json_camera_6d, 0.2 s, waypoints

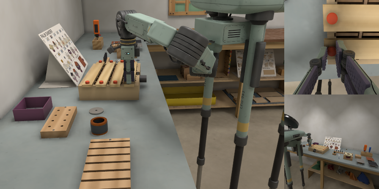R -56 -68 1110, 1 92 40, 2 -40 92, 16. Base. Camera 455, -1 -93 -38
{"arm": {"position": [-0.056, -0.068, 1.110], "rotation": [-1.000, 0.002, 0.018, 0.015, -0.401, 0.916], "gripper": 0.016}, "base": [0.000, 0.000, 0.000]}

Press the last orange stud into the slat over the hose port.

{"arm": {"position": [-0.056, -0.068, 1.110], "rotation": [-1.000, 0.004, 0.019, 0.016, -0.403, 0.915], "gripper": 0.000}, "base": [0.000, 0.000, 0.000]}
